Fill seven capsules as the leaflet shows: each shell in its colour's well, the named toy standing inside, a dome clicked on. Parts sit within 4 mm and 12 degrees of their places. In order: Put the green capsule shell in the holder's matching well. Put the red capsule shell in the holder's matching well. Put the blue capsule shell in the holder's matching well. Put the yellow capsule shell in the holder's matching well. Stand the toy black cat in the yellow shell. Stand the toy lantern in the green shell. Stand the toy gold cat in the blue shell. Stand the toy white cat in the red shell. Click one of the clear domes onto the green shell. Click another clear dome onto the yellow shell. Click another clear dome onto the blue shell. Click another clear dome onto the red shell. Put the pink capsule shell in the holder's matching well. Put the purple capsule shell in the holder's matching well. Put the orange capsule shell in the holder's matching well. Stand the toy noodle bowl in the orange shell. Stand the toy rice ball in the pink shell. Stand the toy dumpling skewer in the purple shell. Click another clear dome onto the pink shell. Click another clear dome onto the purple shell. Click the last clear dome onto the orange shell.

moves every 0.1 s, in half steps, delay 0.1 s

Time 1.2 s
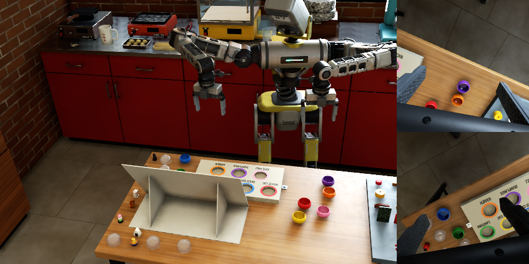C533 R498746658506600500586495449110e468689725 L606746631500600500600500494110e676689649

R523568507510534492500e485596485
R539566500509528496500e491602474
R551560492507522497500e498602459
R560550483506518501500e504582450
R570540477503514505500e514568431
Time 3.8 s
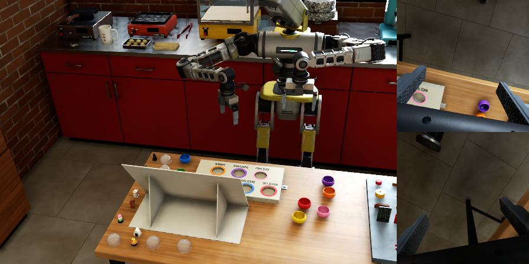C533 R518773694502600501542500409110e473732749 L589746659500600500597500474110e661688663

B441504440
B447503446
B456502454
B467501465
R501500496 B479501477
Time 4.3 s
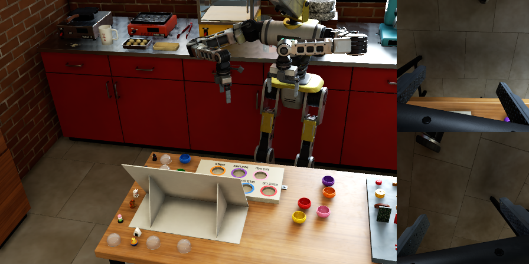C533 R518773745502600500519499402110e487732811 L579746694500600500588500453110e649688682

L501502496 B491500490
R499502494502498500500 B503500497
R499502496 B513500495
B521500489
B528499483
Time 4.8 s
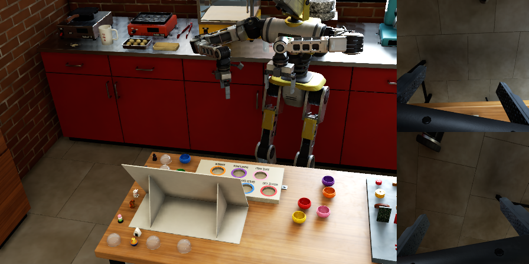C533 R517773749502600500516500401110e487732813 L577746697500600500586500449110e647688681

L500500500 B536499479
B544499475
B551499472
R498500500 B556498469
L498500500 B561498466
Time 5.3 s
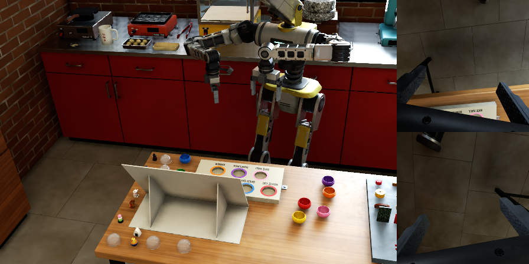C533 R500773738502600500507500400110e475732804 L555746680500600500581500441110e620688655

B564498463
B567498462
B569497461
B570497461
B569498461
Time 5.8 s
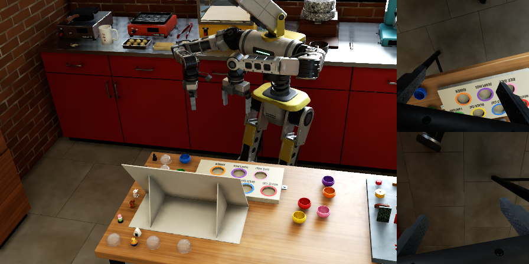C533 R473773725502600500493500400110e457732794 L518746660500600500572500430110e579688626

B567498462
B564498464
L500500502 B560498466
B556498469
B550498472
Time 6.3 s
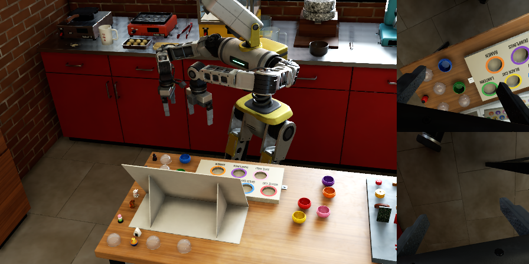C533 R447773716502600500480500402110e443732787 L484746646500600500563500422110e545688607

B543499476
B535500480
R502500500 B527500485
B519500489
L502500500 B511500494
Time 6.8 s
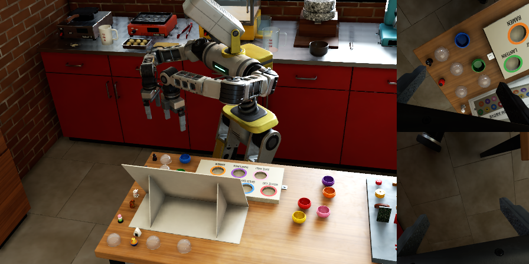C533 R429773712502600500472500404110e431732783 L460746639500600500556500417110e517688595

B504500500
B500500508
B501500516
B503500525
R498500498 L498500498 B504500535
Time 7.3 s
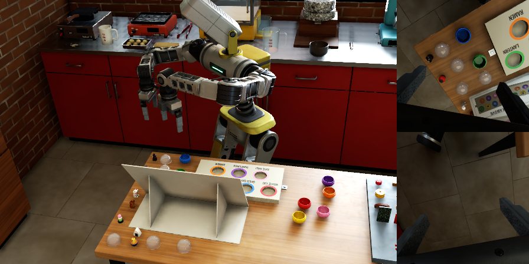C533 R427773710502600500473500404110e428732780 L459746637500600500557500418110e516688593

L500500498 B505500543
B506500550
R500500498 B507500557
L500500498 B507501564
B507501569
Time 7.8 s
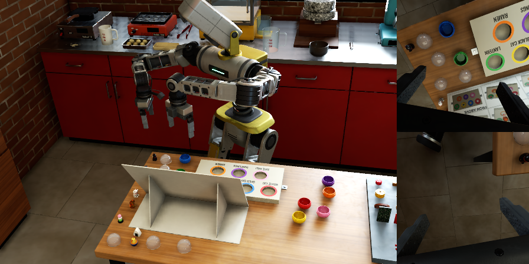C533 R426773690502600500490500401110e414732759 L470746624500600500570500429110e534688590

B508501573
R500500500 B509500577
B509500579
B508501581
B508501581
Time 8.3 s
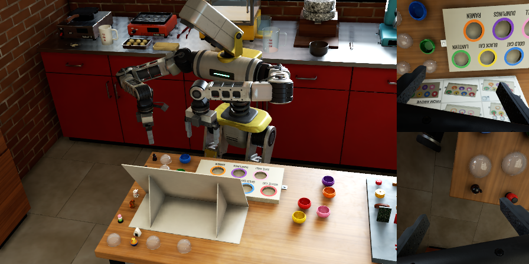C533 R432773657502600501518500402110e401732721 L492746606500600500587500451110e563688592

L502500500 B509501580
B509500578
B508500576
B507501572
B507501567
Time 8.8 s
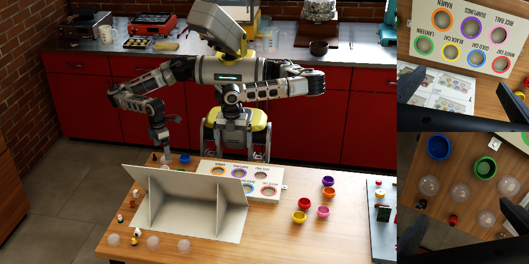C533 R447773627502600502547500412110e399732678 L521746596500600500598500479110e592689604

B507500562
B506500556
B505500548
B504500540
L498500500 B504500531
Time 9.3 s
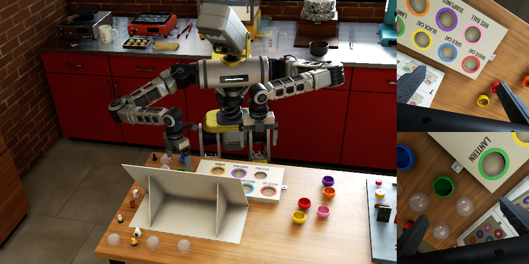C533 R465773608501600502565500424110e406732647 L543746594500600500600500502110e611689618

R498500502 B503500523
L498500500 B502500514
hold
hold
R498500502500500500494 L502500498 B500500500
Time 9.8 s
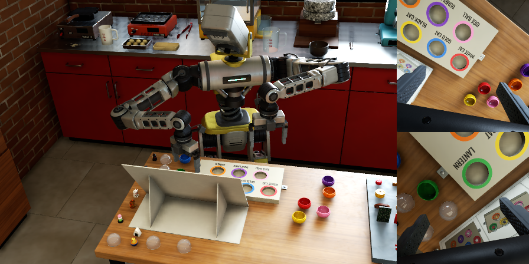C533 R472773602501600502571500430110e410732637 L551746594500600500600500509110e617689623

R493502513500502498500 L514500489500498500500
R488504528503508496470 L530500473500494500487
R478514549508516491500 L550504455500488500500
R469528563511522486491 L565510439500480500487
R469544565511526486500 L570524434500476500500
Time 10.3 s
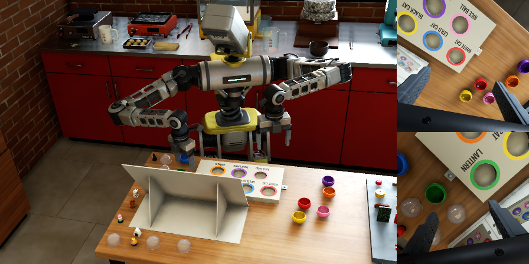C533 R469774608505600504566500425078e405729643 L557747589500600500599500514097e619690624

R475552556511526486500 L569540438500474500488
R482546539509518487500 L562560445500474500500
R489532522505510493500 L552576453498474500497
R494516509503506496500 L540586463498474500500e503534495
L530594471500476500500
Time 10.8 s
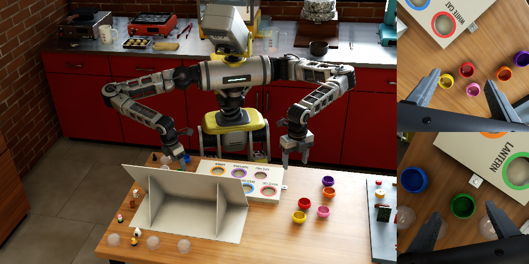C533 R463786621518598510551500414069e398718660 L574760573500600500593500537069e624698625

R500500500 L523596478500476500500
L522592480498476500500
L517572485498482500500
L510548492500490500500
L503524495
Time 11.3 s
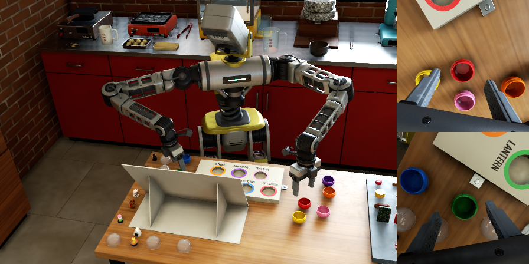C533 R463786621518598510550500413069e398718660 L581784567500600500583500556069e623709623

hold
hold
hold
hold
R500518500
R502536500
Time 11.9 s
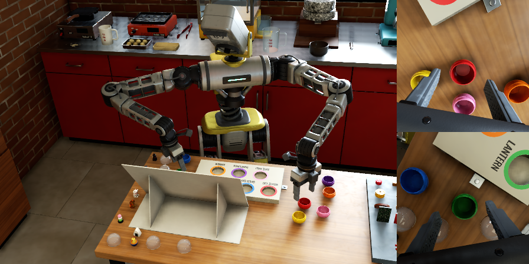C533 R463786621518598510550500413069e398718660 L581787566500600500582500558069e622711622

R502540500
R502536500500500500496
R500526500
R500518500
hold
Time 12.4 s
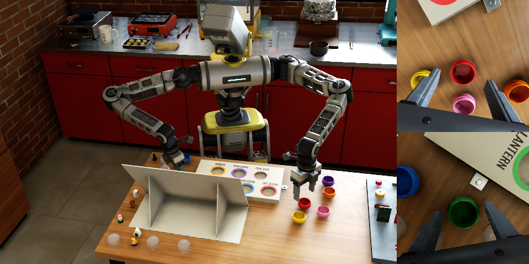C533 R463796621518598510550500413065e399722659 L581787566500600500582500558069e622711622

R500502500
R498500500500500500477
hold
R500500500
hold
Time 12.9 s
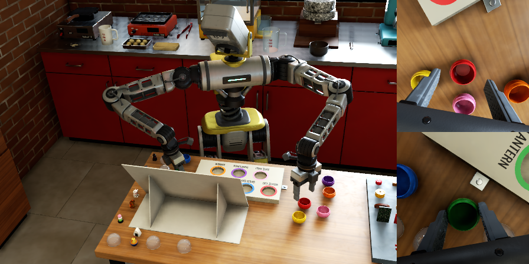C533 R463797621518598511550500413048e399722659 L581787566500600500582500558069e622711622

R500496500
R500484500500500500490
R503468496
R517452487
R534446472
R556460456
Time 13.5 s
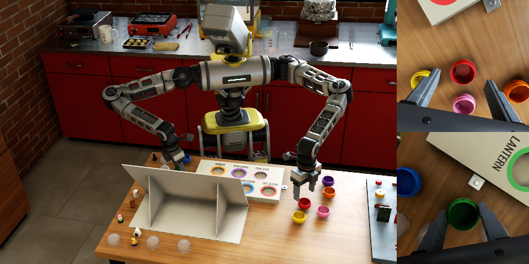C533 R465789619518598510550500413047e400724656 L581787566500600500582500558069e622711622

R568478444
R573492441
R568496444
R553498458
R536500472e530512463
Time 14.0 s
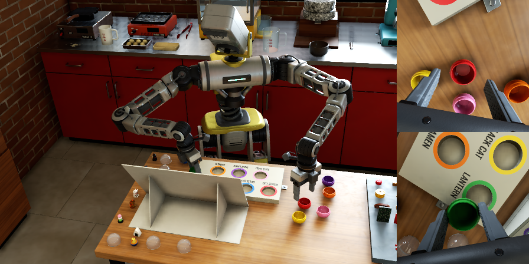C533 R481784606518598511550500414047e411738639 L581787566500600500582500558069e622711622

R517502487
hold
hold
hold
R500516500
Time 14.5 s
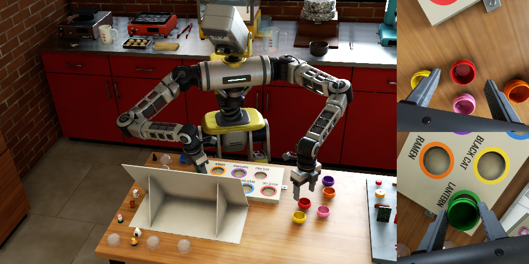C533 R486784602518598511550500413047e415740634 L581787566500600500582500558069e622711622

R500534500 L502504500
R500538500 L505518497
R500534500 L505532495
R500526500 L503538496
R500518500 L502534498498500500496
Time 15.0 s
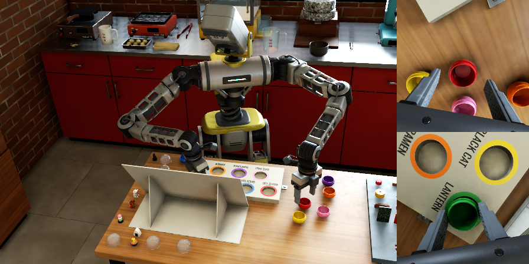C533 R486792602518598511550500413047e415742635 L582791565500600500582500558069e621713622

L500526498
R500502500500500500512 L500518500500500500477
hold
hold
hold
hold
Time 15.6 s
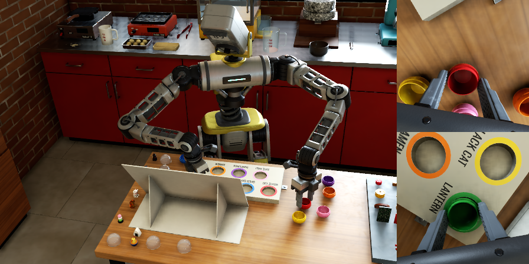C533 R486794602518598511550500413047e416743635 L582796565500600500582500558048e621716621

L500504500500500500490
hold
hold
R500498500 L500500500
R500482500 L500484500
R497464504500498500503 L495464503
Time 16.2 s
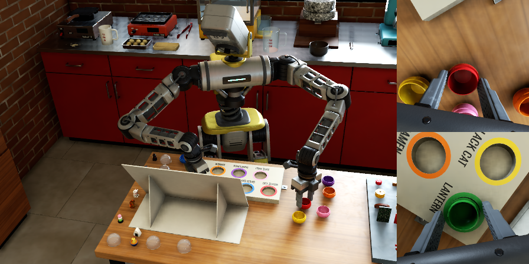C533 R486793602518598511550500413059e416743635 L582796565500600500582500558048e621716621

R488452530503492496500 L472446517
R476450559506484491503 L444446534
R465466583511474486500 L424462546e482468488
R460486598514468482504 L410482554
R459498604516464483500 L406494555
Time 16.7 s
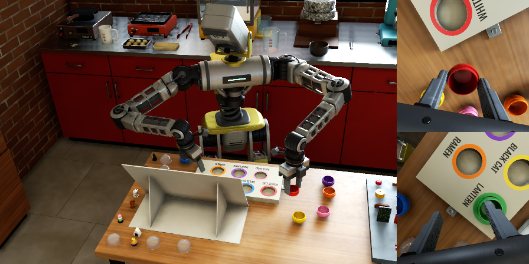C533 R480783616524595519563500422069e408735642 L569784573500600500582500558048e620709621

R457504604518464483500 L412500554
R457510602519464485500 L431500541
R459514596519466487500 L451500529
R469512575516474491500 L477500516
R478510551509484494500
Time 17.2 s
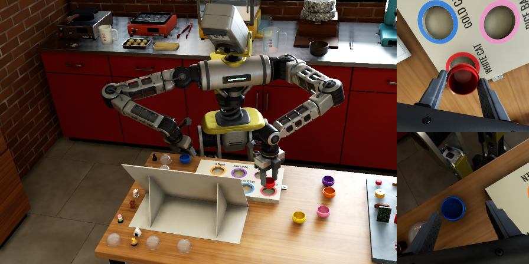C533 R469785643527587542584500446069e398719660 L550784584500600500582500558048e612708617

R489506524505492497500
R496502507
hold
hold
L503518496
R500504498 L505534493500500498500
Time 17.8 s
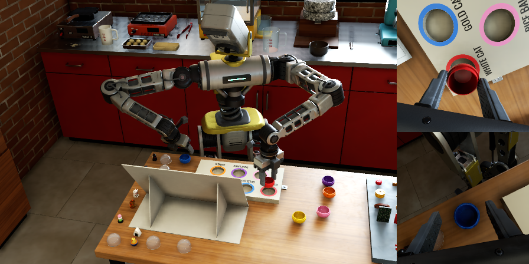C533 R467786648526585546587500450069e397716663 L550784584500600500582500558048e612708617

R500518498 L505540495
R502534500 L501534496500500500500
R502540500 L500526498
R500536498500500500496 L500518500
R498526500
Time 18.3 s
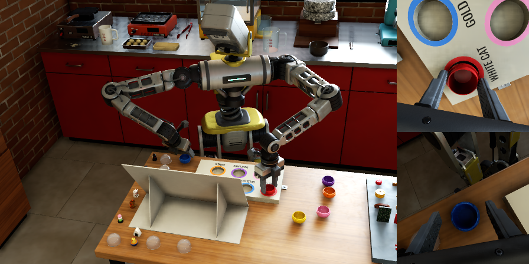C533 R468792648526585546587500450069e398719661 L551793583500600500582500558048e610713616

R500516500500500500476 L500504498500500500512
R500508500
L500502500
L500500500
R500502498 L500496500
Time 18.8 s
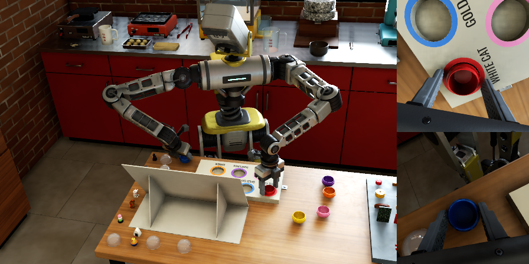C533 R468795648526585546587500450047e398721661 L551794583500600500582500558060e610713616

R500484498500500502490 L500482498
R503464495 L503466496500498500503
R524448480500502500500 L514454480500490500500
R549446459500504498500 L527450458500480500504
R567462440500506500500 L539464434500464500500
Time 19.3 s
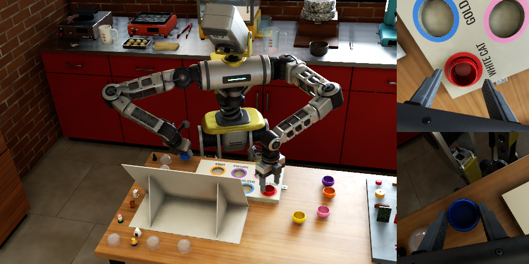C533 R471787645527585546586500450047e399724657 L553786580500600500578500562066e612709617

R577482430500510500500 L548486422500450500503
R582494426500510500500 L553500417500444500500
R582500426500510500500 L553506417500444500500
R582502426500510500500e568548422 L551512418498446500500
R582500426500512500500 L548516424498448500500e458518484
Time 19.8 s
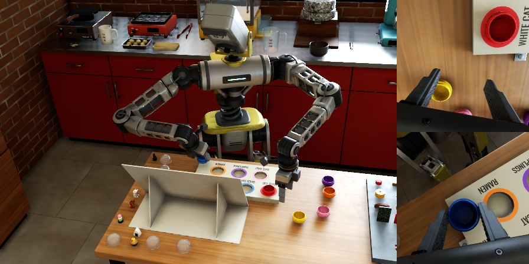C533 R490783628529585544582501443047e412741640 L565783561500600501546499589069e609711615

R582500426498512500500 L538516440498462500500
R582500426498510498500 L524512460498478500500
R582500426498510498500 L512506482500490500500
R580502424498512500500
R580502426498512500500
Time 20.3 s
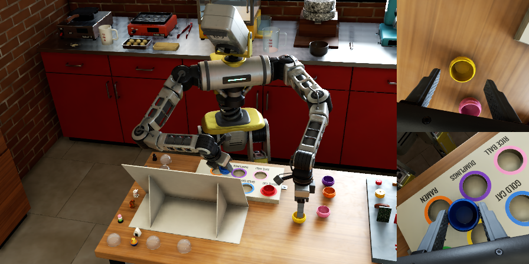C533 R512783607534585541577501436047e433748622 L574786548500600501517500599069e600715613

R577500430498510500500 L500500500498500498500
R560500445498508500500
R540502461
R520502480
hold
